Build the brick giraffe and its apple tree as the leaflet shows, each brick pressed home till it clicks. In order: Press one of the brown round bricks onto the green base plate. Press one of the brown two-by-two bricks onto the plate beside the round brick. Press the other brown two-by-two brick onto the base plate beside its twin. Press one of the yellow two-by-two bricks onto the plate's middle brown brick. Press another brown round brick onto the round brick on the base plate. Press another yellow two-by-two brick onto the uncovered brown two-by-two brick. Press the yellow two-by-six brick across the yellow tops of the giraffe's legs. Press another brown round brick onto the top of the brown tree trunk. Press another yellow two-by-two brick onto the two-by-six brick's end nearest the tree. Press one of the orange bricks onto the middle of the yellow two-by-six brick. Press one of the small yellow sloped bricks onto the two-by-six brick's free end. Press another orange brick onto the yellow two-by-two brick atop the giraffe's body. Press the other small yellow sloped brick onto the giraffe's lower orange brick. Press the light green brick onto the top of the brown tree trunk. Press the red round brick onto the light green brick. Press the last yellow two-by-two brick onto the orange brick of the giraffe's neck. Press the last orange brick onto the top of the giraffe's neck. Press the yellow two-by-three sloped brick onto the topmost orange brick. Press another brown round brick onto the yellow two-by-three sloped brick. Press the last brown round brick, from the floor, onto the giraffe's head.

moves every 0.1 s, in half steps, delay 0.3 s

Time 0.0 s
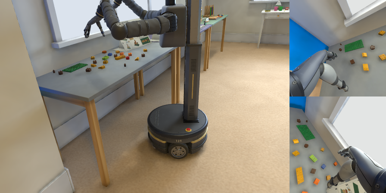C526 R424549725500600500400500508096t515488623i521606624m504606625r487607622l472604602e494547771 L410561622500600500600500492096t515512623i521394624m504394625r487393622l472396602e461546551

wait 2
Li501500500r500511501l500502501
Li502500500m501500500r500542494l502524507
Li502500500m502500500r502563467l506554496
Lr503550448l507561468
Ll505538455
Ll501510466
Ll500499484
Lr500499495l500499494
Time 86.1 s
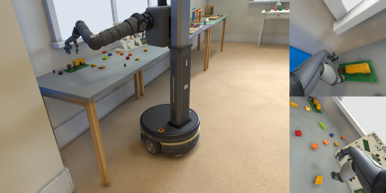C526 R479591753500600500400500502046t515516624i523577626m506577625r490540566l479540559e579545781 L353593646498600497600501497046t515484624i524422626m506423625r490460563l479461558e418564577

L487546456500436500500
L484554459502436499500
L479556459502438499500
L468554456500444500500
L453548455500452500500
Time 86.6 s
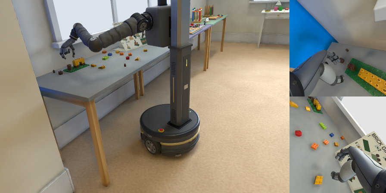C526 R479591753500600500400500502046t515516624i523577626m506577625r490540566l479540559e579545781 L349601632500600499584500555046t515484624i524422626m506423625r490460566l479461559e417571583

L441532465500470500500
L440516479
L456512488
L477514493
L491512499
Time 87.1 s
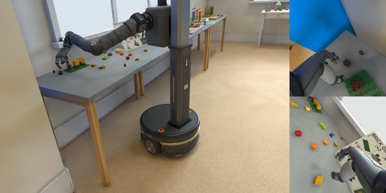C526 R479591753500600500400500502046t515516624i523577626m506577625r490540566l479540559e579545781 L336613621501600501554499584046t515484624i524422626m506423625r490460566l479461559e414576594

L497504499
hold
L500498500
hold
hold
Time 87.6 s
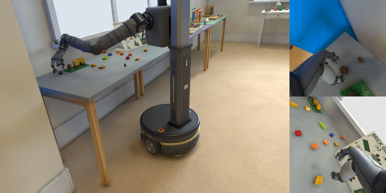C526 R479591753500600500400500502046t515516624i523577626m506577625r490540566l479540559e579545781 L333615620500600500555499584046t515484624i524422626m506423625r490460566l479461559e413577596

L499520504t500495500i499506500m501505500e501502502
L498538507498500501500e502508506
L498538505t500495500i500506500m500505500
L499526503t500496500i500506500m500505500
L500514500t500496500i500506500m500505500
Lt500496500i500506500m500505500
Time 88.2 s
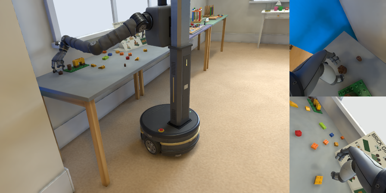C526 R479592753500600500400500502046t515516624i523577626m506577625r490540566l479540559e579545781 L332620621500600500555500584037t515480624i523428626m507428625r490460566l479461559e413578597

Lt500496500i500506500m500505500
Lt500501500i500506500m500503500
Lt501493499i499503499m500503499
Lt502479494i499508497m499508496r500499498l500500498
Lt503467489i498512495m499513494r500500497
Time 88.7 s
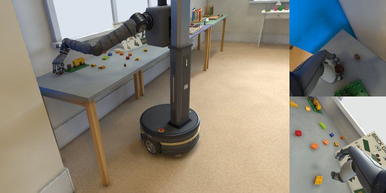C526 R479591753500600500400500502046t515516624i523577626m506577625r490540566l479540559e579545781 L332623621500600500555500584027t515477625i524435626m506434626r490460566l479461559e414579597

L502496499t503467488i498515495m499514494l501500497
L502480499501500502500t503468488i497517494m500516493r500500497
L503462503499500504500r500500497l501499498
L513442514498500511500r500500497l500500498
L525432529496502518500r500500497l500500498
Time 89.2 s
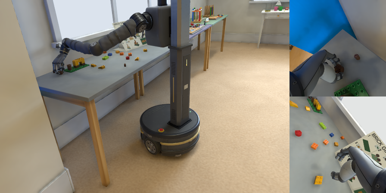C526 R479591753500600500400500502046t515516624i523577626m506577625r490540566l479540559e579545781 L332622621500600500555500584023t515474624i524436625m506435625r490460563l479461557e414578596

L542442549494502525500
L554464564494502525500r500499497l500499498
L551484563495502521500
L541498551496500514500
L526510533499500509500r499499499l500499498
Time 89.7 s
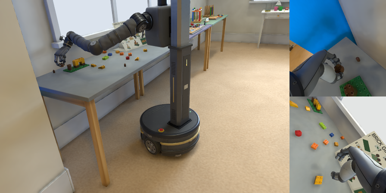C526 R479591753500600500400500502046t515516624i523577626m506577625r490540566l479540559e579545781 L339607629483599496555512583023t515474624i523436625m507435625r491460559l479460554e415578593

L512516515e501506504
L504512505
Lr500499499
hold
L500500500
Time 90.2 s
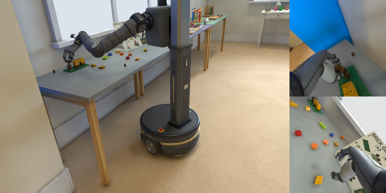C526 R479592753500600500400500502046t515516624i523577626m506577625r490540566l479540559e579545781 L346608638473596494554520582023t515474624i523436625m507435625r490458557l478458551e415581595

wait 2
L499506504501498502500
L500510506499496503500
L499510504499496503500
L499506503
L497504503
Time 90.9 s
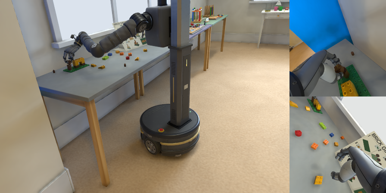C526 R479591753500600500400500502046t515516624i523577626m506577625r490540566l479540559e579545781 L346609639473596494553520583023t515474624i523436625m507435625r490458556l478458551e416582596

L492502503
L491500499
L494500494501500497500
L491502493505500483500
L490506495507500470500
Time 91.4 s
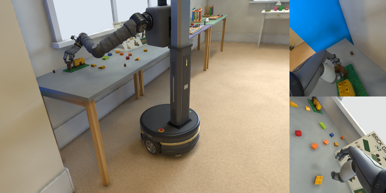C526 R479591753500600500400500502046t515516624i523577626m506577625r490540566l479540559e579545781 L345610640472596494551520583023t515474624i523436625m507435625r490458556l478458551e415583598

L491520499507500466500
L494534500506500468500
L498534501504500480500
hold
hold
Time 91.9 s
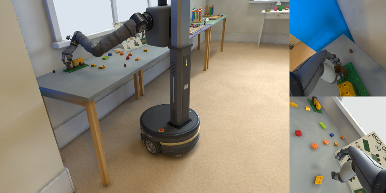C526 R479591754500600500400500502046t515516624i523577626m506577625r490540566l479540559e579545781 L343612639492600498554506584023t514473624i524436625m507434625r490458556l478458551e413581602

R493490511 L500514500499500498500t503476492i498513496m499512496r500499500
R495482527 L500500500500500500500t501492498i499504499m500504499r500499500
R495482553 L500498500t500501500i500499500m500499500r500501500
R498488573 L500496500t500502500i500498500m500498500r500501500
R500496585 L501478502t500502500i500497500m500497500
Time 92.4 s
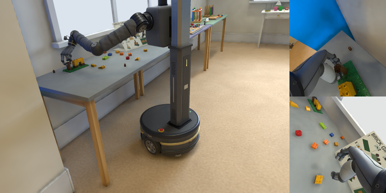C526 R479590755500600500400500502046t515516624i523577626m506577625r490540566l479540559e580544781 L343612639497600500554502584024t514474624i524436625m507434625r490457556l478458551e413581603

R499502587 L503458503498502501500t500503500i500496500m500496500
R499506577 L514434510498514501500t501508500i500489500m500489500r500500503l500501504e491470486
R499508559 L531424523500528500500m500492500r500501504l500501503e489452468
R500514538 L560444545500540500500t501505500r500501507l501502506e496460459
R501516521 L586476563500548500500m499500500l500501503e503478465
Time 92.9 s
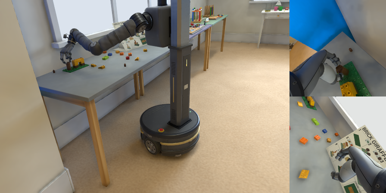C526 R478588776500600500400500502046t515516624i523577626m506577625r490540566l479540559e582545780 L343606639497600499556502583033t514478624i524431626m507429625r490458556l478458551e411577602

R501512508 L597494572499554498500r500501504l500500503e506494475
R499504503 L598500574501558497500r500500502l500500502e507502483
L598502576501562497500r500500502
L598502574499566498500t500499500
L594502575499566498500l500500501
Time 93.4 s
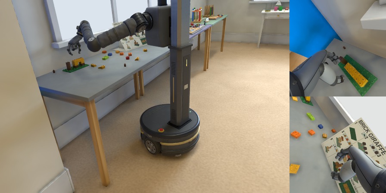C526 R478592783500600500400500502046t515516624i523577626m506577625r490540566l479540559e582547780 L363595654496600500585503553047t515484624i524423626m506423625r490460564l478460557e412572594

L591502572501566497500
L590502570501566497500
L589502567499568498500
L584500566499568498500e496506518
L584500566501566497500
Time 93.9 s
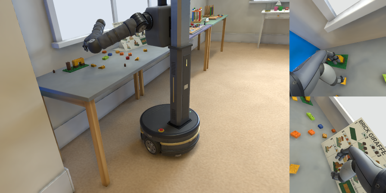C526 R478592783500600500400500502046t515516624i523577626m506577625r490540566l479540559e582546780 L389596674498600501600502494046t515484624i524423626m506423625r490460566l478461559e412575596

L582500565501566497500
L581500563499566498500
L581500563500566500500
L582500565500566500500
L581500563499566498500
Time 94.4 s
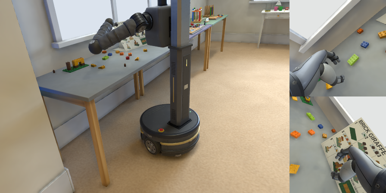C526 R478592783500600500400500502046t515516624i523577626m506577625r490540566l479540559e582547780 L412596692500600501577501436046t515484624i524423626m506423625r490460566l478461559e411578604

L581500563501566497500
L582500565502566499500
L584500564500566500500
L584500564500566500500
L586502565500564500500
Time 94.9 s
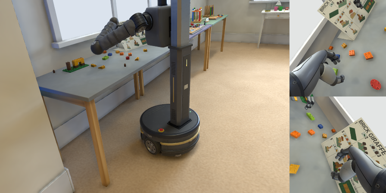C526 R478592783500600500400500502046t515516624i523577626m506577625r490540566l479540559e582547780 L434596709500600500524500403046t515484624i524423626m506423625r490460566l478461559e411582621

L589502569500564500500
L590500570499566498500
L593498572501566497500
L595500573502564499500
L595500573502562499500
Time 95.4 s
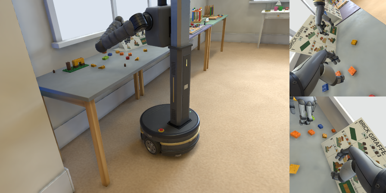C526 R478592783500600500400500502046t515516624i523577626m506577625r490540566l479540559e582547780 L458596728500600499463499407046t515484624i524423626m506423625r490460566l478461559e416583646

L594506571502560499500
L583530562502554499500
L566556549503546501500
L538570531503538501500
L517570513502530499500
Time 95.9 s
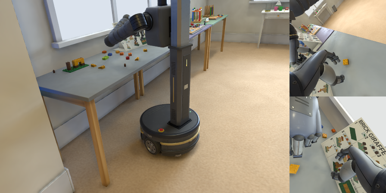C526 R478592783500600500400500502046t515516624i523577626m506577625r490540566l479540559e582547780 L484598748500600499417500444046t515484624i524423626m506423625r490460566l478461559e431580674

L505556502500518500500
L500538500500510500500
L498518501
L500506500
hold
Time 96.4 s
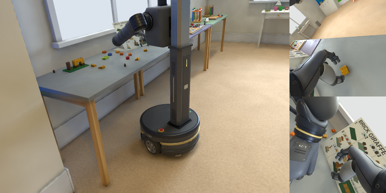C526 R478592783500600500400500502046t515516624i523577626m506577625r490540566l479540559e582547780 L492615753500600499405499470046t515484624i524423626m506423625r490460566l478461559e440584678

hold
hold
L501514496502498499500t500496500i500506500m500505500
L502526493502494499500
L501528496t500496500i500506500m500505500
L499522498t500497500i500506500m500505500
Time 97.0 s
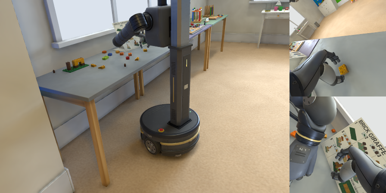C526 R478592783500600500400500502046t515516624i523577626m506577625r490540566l479540559e582547780 L492616753500600500405500470046t515483624i524423626m506423625r490460566l478461559e440585678

L500514500t500497500i500506500m500505500
L500504500t500497500i500506500m500505500
Lt500496500i500506500m500505500
Lt500501500i500501500m500505500
Lt500494499i499504499m500503499
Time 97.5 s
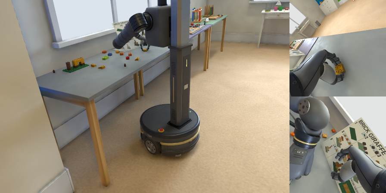C526 R478592783500600500400500502046t515516624i523577626m506577625r490540566l479540559e582547780 L492622753500600500405500467031t515478624i524433626m506432625r490460566l478461559e440588676

Lt501480496i498509497m500507497r500500498l501500498
R500500500 Lt503468490i498514495m500512494r500500497
L500496500t503467488i498516494m499514493l501499497
L499478498t503467488i498518494m499516493r500500497
L491460493500498500500r500500497l500500498
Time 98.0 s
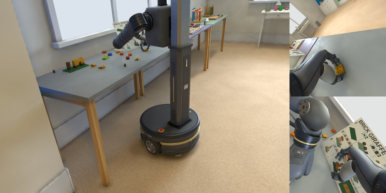C526 R478592783500600500400500502046t515516624i523577626m506577625r490540566l479540559e582547780 L492622753500600500405500467027t515477624i523436626m506435625r490460565l479460558e440588676

L466454474501496502500l500500498
L437458454501492502500r500500497l500500498
L415470438501490504500e432492433
L404484430501490504500r500499497l500499498
L400490427501488504500
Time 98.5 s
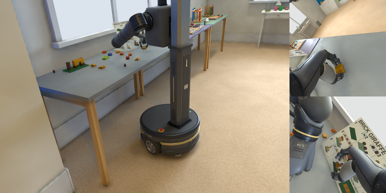C526 R478592783500600500400500502046t515516624i523577626m506577625r490540566l479540559e582547780 L487614749499600501406499465025t515476624i524436626m506435625r490460560l479460555e433585671

L400492425501486504500
L400490425502486506500r499499499l500499498
L400492427500486506500
L400492427500486506500
L400492427500486506500r500499499
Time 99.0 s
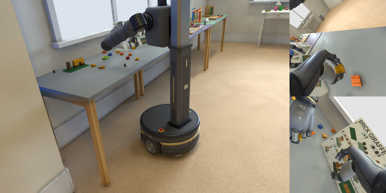C526 R478592783500600500400500502046t515516624i523577626m506577625r490540566l479540559e582547780 L460609730495600503411497454025t515476624i524436626m506435625r491459557l478459552e417584646

L399490429500484506500
L401490428500484506500
L400490427500484506500
L400492427500484506500
L400492427498484507500
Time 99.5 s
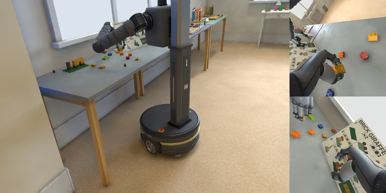C526 R478592783500600500400500502046t515516624i523577626m506577625r490540566l479540559e582547780 L432607710489599503419493442025t515476624i524436626m506435625r490457556l478458551e410579620

L399490429498484507500e500462428
L399490429500484506500
L400490427500484506500
L400492427498486507500
L401492428498486507500
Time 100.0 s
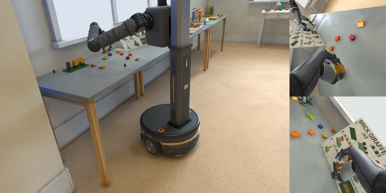C526 R478592783500600500400500502046t515516624i523577626m506577625r490540566l479540559e582546780 L405604689483598501429488430025t515476624i524436626m506435625r490457556l478458551e410570598

L399490429498486507500
L401490428498486507500
L404492430499488504500
L409492434499490504500
L423496444498492505500
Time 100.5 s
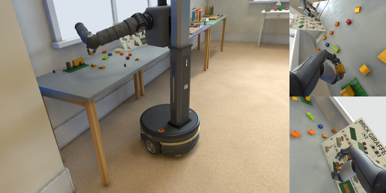C526 R478592783500600500400500502046t515516624i523577626m506577625r490540566l479540559e582547780 L374601667477597497441484421025t515476624i524436626m506435625r490457556l478458551e412564588

L440502455498494505500
L463512473499496503500
L481516488
L494514496
hold
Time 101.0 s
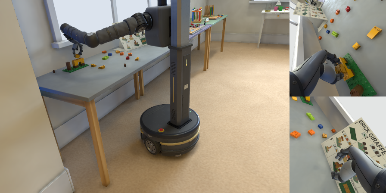C526 R478592783500600500400500502046t515516624i523577626m506577625r490540566l479540559e582547780 L356601654474597495447482417025t515476624i524436626m506435625r490457556l478458551e411563589

hold
hold
hold
L502502499499492503500
L506504500498486505500t504467488m499515494e507488478
L506506500
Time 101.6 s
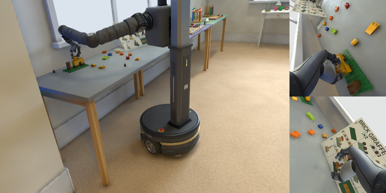C526 R478592783500600500400500502046t515516624i523577626m506577625r490540566l479540559e582546780 L355603653474596495448481417025t515476624i524436626m506435625r490457556l478458551e411563589

L502504499
L495504504
L491502505
L491500499
L493500492501500497500
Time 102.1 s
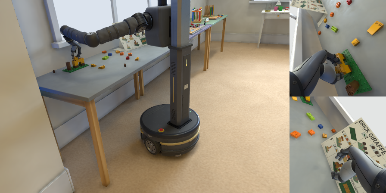C526 R478592783500600500400500502046t515516624i523577626m506577625r490540566l479540559e582547780 L355605653472596492453479414025t515476624i524436626m506435625r490457556l478458551e412562587

L491502493506500485500
L488506496507500470500
L487522498507500466500
L491536499506500468500
L497532499502500480500
